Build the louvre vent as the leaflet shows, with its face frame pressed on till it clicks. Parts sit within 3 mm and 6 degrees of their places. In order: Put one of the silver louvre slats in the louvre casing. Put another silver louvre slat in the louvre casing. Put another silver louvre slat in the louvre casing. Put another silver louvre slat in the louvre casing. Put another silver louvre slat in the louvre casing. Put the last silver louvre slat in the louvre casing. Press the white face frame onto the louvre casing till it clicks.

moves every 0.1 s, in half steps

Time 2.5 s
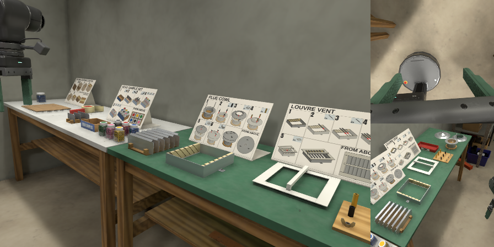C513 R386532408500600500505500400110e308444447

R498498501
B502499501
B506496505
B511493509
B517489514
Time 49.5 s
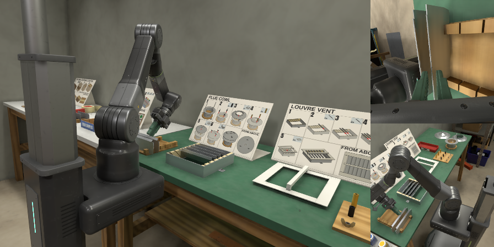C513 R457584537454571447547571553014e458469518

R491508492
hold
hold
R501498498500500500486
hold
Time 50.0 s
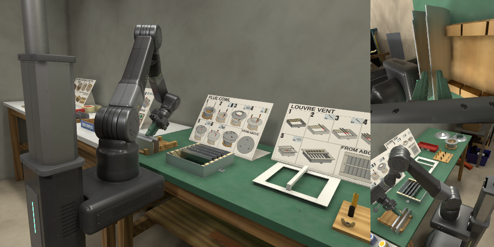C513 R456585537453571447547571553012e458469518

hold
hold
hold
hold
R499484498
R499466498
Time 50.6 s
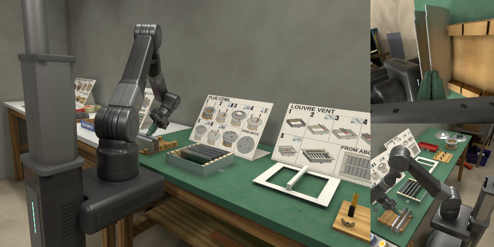C513 R456583537453571447547571553001e458469517

R501444496
R505428490502500499500
R518420474507500494500
R531426454512500490500
R543452434517500487500
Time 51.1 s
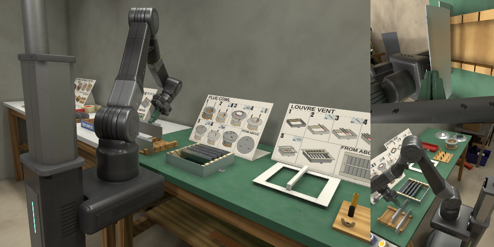C513 R461565530457577452551564557001e456457502

R554480420520500482500
R559498415521500479500
R561506414523500479500
R561508414524500481500
R561508414524500481500
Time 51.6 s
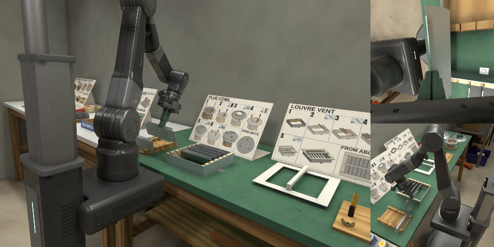C513 R476566508472591470560541568001e455446477

R561508414523498479500
R561508414521498477500
R561508416521500477500
R561508416523500479500
R561510416523500479500
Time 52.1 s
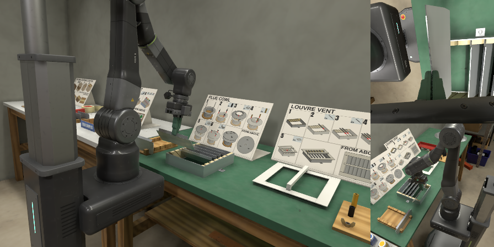C513 R493568485490599490566514574001e449442456

R561516422521500479500
R552528448516500483500
R538538474509500489500
R524538495
R514528504
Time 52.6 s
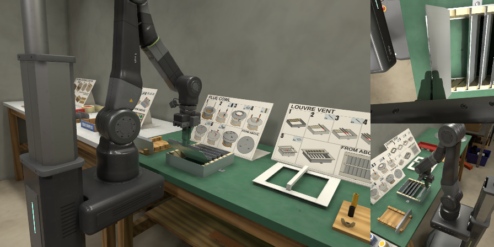C513 R503576476499600500567500574001e452442455

R505514505
hold
hold
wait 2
R498500501
R499500502
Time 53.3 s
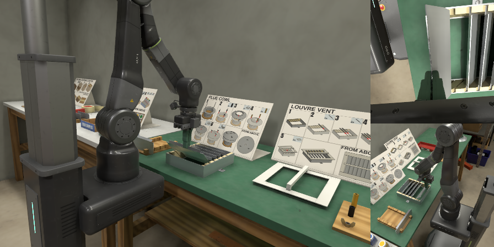C513 R503577476500600500567500575001e455442457

hold
hold
hold
R504506505
R509514510502498499500
R512520513
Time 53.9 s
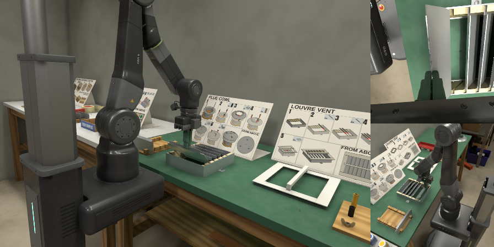C513 R504579478500600500566500575001e457443459

R515520515
R516526520
R522532525
R522536527
R522534527
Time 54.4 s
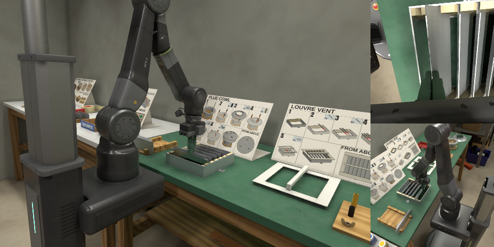C513 R509587483500600501566500575001e468446468

R516524520
R510514512
hold
R500500500
hold
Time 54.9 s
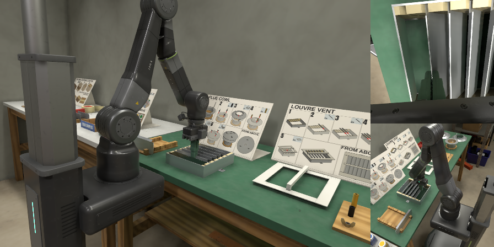C513 R512590486500600501566499575001e473449473

hold
R498500501500500500514
R498500501500500500513
hold
hold
R499498498
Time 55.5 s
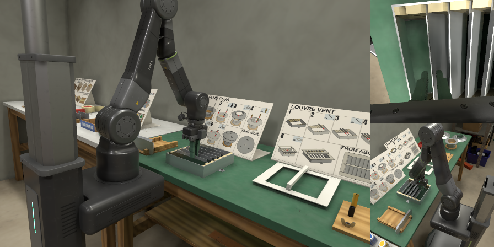C513 R512591486500600501566500575014e473449473

hold
hold
hold
R498482501
R493462504498500501500
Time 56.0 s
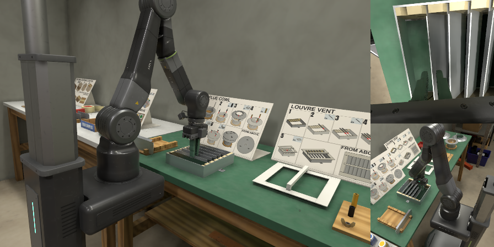C513 R512588486500600501566500575014e472448472

R471454521491500507500
R447460540484500515500
R427476558476500519500
R415490568474500524500
R408498572472500527500
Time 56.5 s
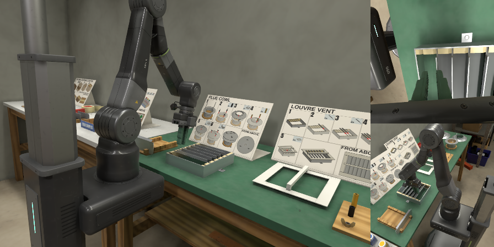C513 R497581498487598485565520574014e463447475

R408498572472500527500
R408500572472500527500
R408500572470500527500
R409500574470500527500
R410498571472502527500
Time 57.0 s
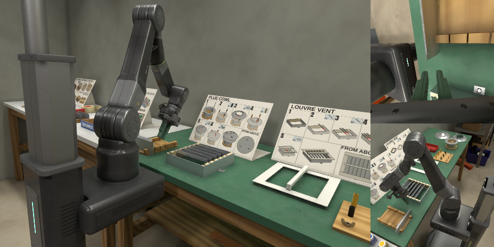C513 R471580519464583458555555563014e461455497

R420498562477502523500
R435498550481500520500
R456498535485500515500
R471500521492502509500
R486500508497502505500
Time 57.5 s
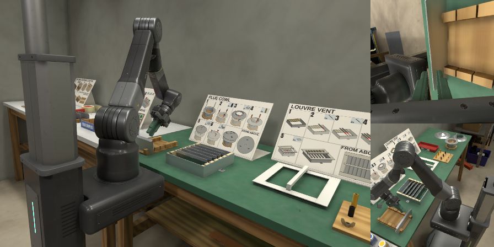C513 R458580530454572447547570554014e458464511

hold
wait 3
R499498498
hold
R499498496
hold
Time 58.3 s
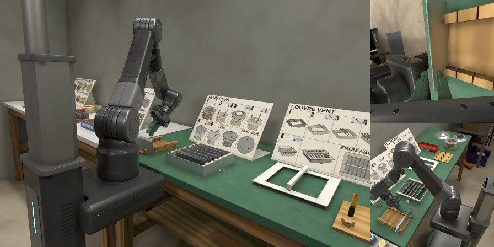C513 R458580530453571447547570553014e458464512

hold
hold
R484506502
R468514505
R463520500
R469520494
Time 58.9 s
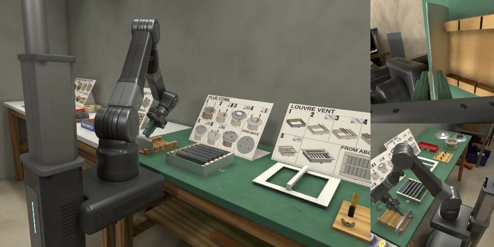C513 R453583531453571447547570553014e456465514

R481516493500502500500
R492508494
R496502495500500500500
R499500496
hold
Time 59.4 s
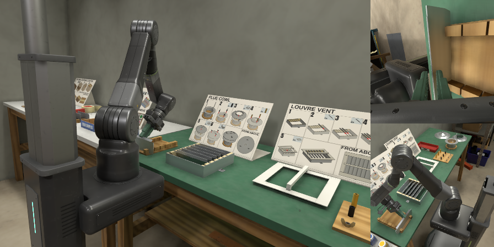C513 R450585530453571447547571553014e455466515

R501498498500500500486
hold
hold
hold
hold
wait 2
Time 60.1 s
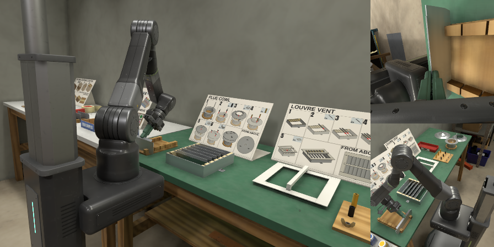C513 R450585530453571447547571553001e455466515

hold
R499484498
R501466498
R504444493502500499500
R512432482505500496500
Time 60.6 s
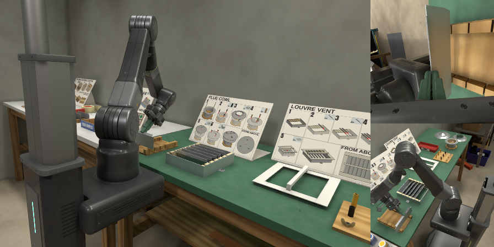C513 R451577529454572448548570554001e454462510

R529440456512500490500
R547458431516500485500
R557480417520500482500
R561498414524500481500
R563506413523500479500
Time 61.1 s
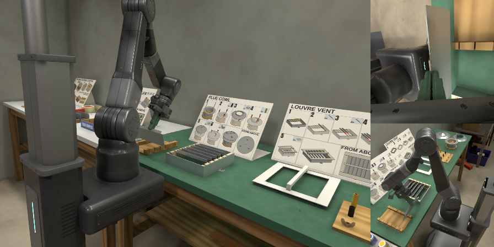C513 R462570513463584460556554563001e454449485

R564508411523498479500
R565508413523498479500
R565508413523500479500
R563506413523500477500
R563506413523498477500
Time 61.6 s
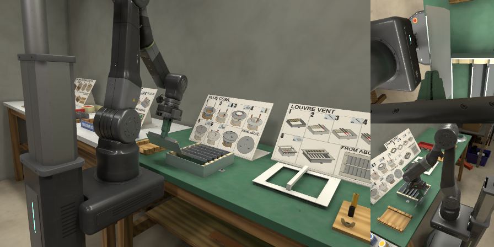C513 R481572487483597481564525572001e451443461

R565506415523498477500
R566508419523500479500
R559512431520500482500
R552514450516500483500
R537516477
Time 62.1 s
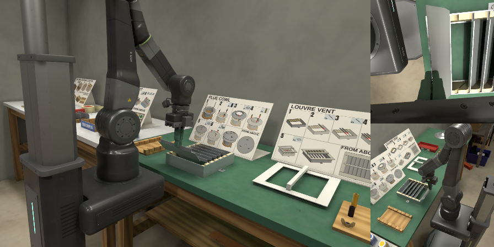C513 R496575470499600500567501574001e446441450

R522516496503500495500
R512510505
R505504503
hold
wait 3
R501500502
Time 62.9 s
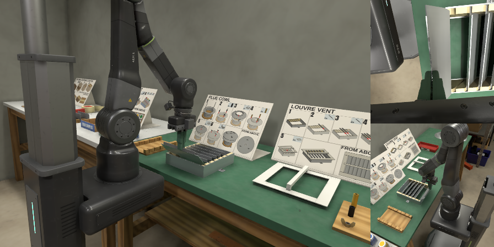C513 R498577470500600500567500575001e450442452

hold
hold
hold
R502508508
R508516514502498499500
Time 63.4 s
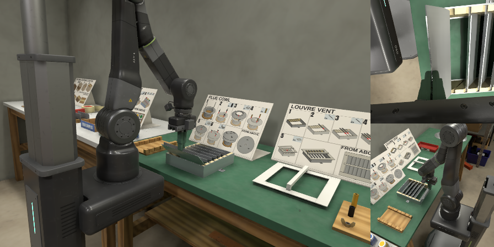C513 R498578471500600500566500575001e451442453

R511518518
R513520515
R516526520
R522532525
R524534526
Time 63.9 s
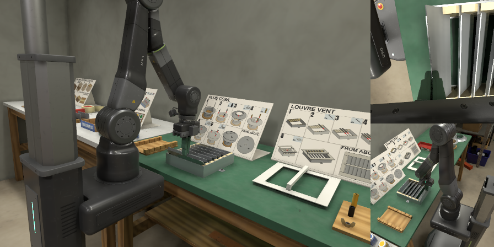C513 R503586477500600500566500575001e462444463

R522534527
R516526520
R510514512
R503504503
hold
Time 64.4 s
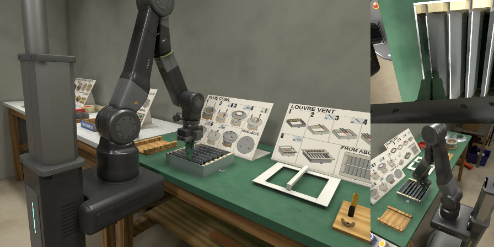C513 R507590480500600500566500575001e470447470

hold
R500500500500500500515
R498500501500500500513
hold
hold
hold
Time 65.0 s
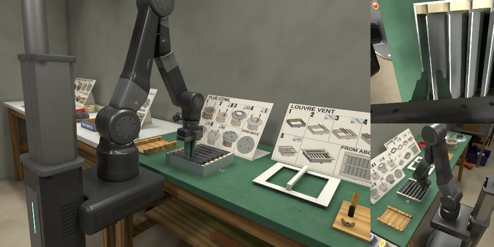C513 R506590481500600500566500575014e470447470

hold
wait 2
R500482500
R506464498499502498526
R523450491499512498500
R542450486500520500500
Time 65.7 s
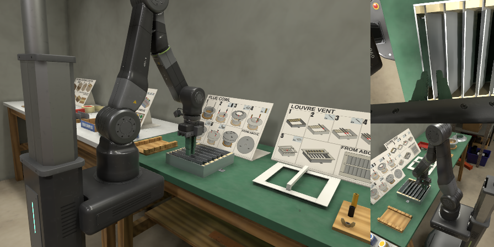C513 R507586480501600500567499574014e465445465

R561462481501528502500
R574478477500534500500
R581492477500538500500
R579498478498538501500
R578500476498536501500
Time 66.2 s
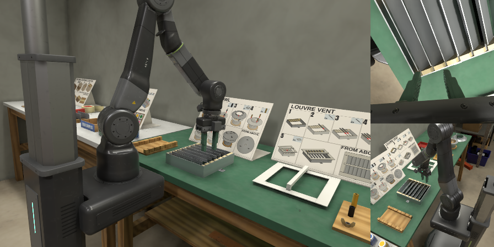C513 R528579474500600501587500548040e472447463

R578500476499536498500
R578500476499536498500
R578500476499536498500
R578502476499536498500
R576502476500538500500
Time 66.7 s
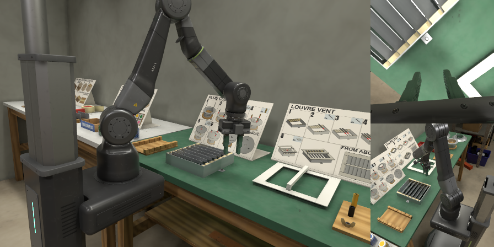C513 R549579467500600500599500517040e487452462

R577500478500538500500
R577500478498536499500
R578500476498536499500
R578500476499536498500
R576500476500536500500
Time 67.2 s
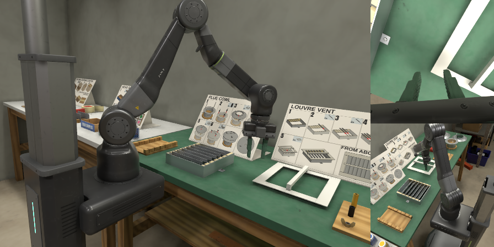C513 R570579461500600500598500483040e501459461

R576502476500536500500
R576504476499536498500
R576506476499536498500
R576510476499536498500
R574516477499536498500
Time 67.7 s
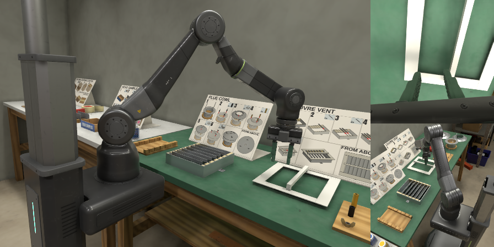C513 R592581454500600500587500451040e515470459

R565522479499532498500
R552526485500524500500
R530526489500516500500
R513522494
R501510498501502498500
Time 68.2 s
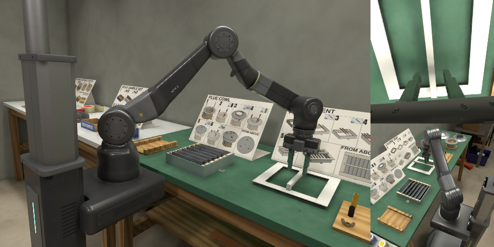C513 R603587451499600499576500435040e525480457

R498502501
hold
hold
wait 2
R496496499
hold
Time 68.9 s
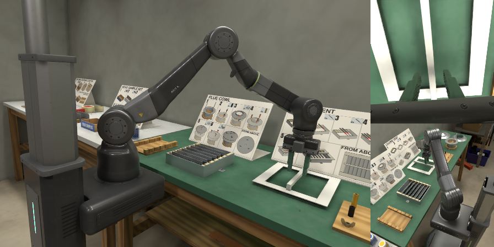C513 R603588451500600500576500435040e525480457

hold
hold
R505500511
R515504525
R527512538
R532520541
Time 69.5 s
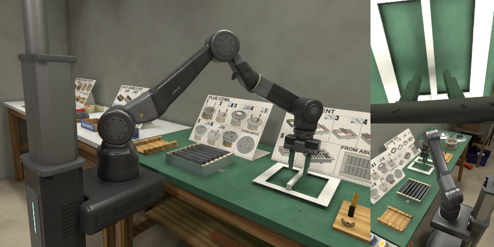C513 R606589454500600500576500435040e528483460

R521526531
R508528514
R501520502
R498512499
hold
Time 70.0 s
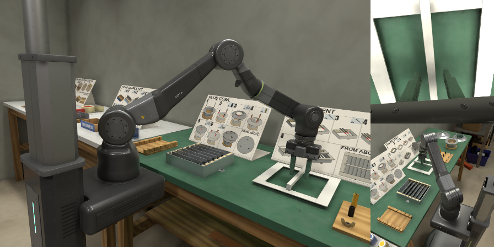C513 R610596459500600500576500435040e531488462

hold
hold
R498498501500500500460
hold
hold
hold
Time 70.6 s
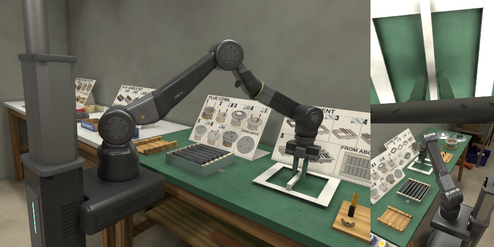C513 R610596459500600500576500435014e531489462

hold
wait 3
R498482499
R496462499
R494436502
R487418504
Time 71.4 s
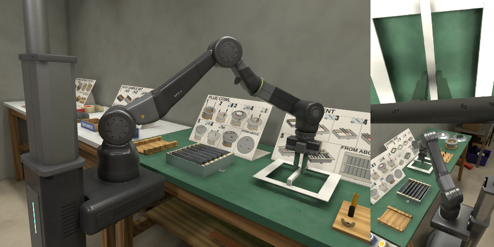C513 R610592459500600500576500435014e529485462

R464418512
R434432523
R410460534
R398482537
R394496538
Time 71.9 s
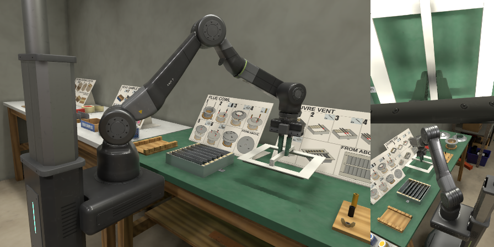C513 R593577466501600500576500435014e513469464

R394496538
R395496540500502500500
R398496542
R398496544
R397496546
